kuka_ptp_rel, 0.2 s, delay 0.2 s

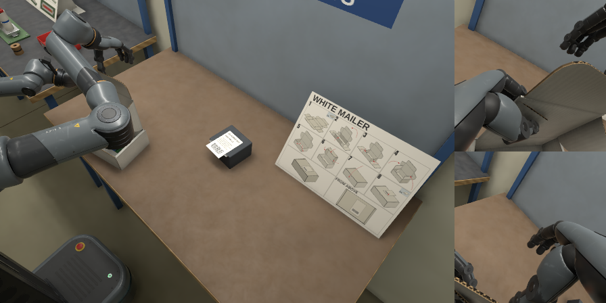R joints 76 43 -61 108 54 -88 72, 597 6 1152, -2 -1 -100, 100 10 -2, 82, tips 17 -2 124, 28 96 125, 6 97 124, -17 97 121. L joints 13 55 -34 126 45 -30 93, 537 53 1049, 2 -93 -36, -98 -9 19, 5, tips 14 -35 123, 24 -55 123, 6 -59 123, -14 -62 121. Torso joints 725. Base. Camera 118 -870 1811, 49 39 -78, 61 -79 0

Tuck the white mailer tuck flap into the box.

R: PTP_REL {A1 -0.37, A2 0.85, A3 -0.44, A4 1.22, A5 0.42, A6 0.51, A7 0.80}
R: GRIP(83.3)
L: PTP_REL {A1 0.36, A2 -0.10, A3 -0.07, A4 -0.10, A5 0.62, A6 -1.26, A7 0.95}
L: GRIP(0.0)
L: SET_index({index_x -0.2, index_y -2.2, index_z 1.0})
L: SET_middle({middle_x 0.0, middle_y 1.6, middle_z -0.3})
SET_torso({t1 2.6})
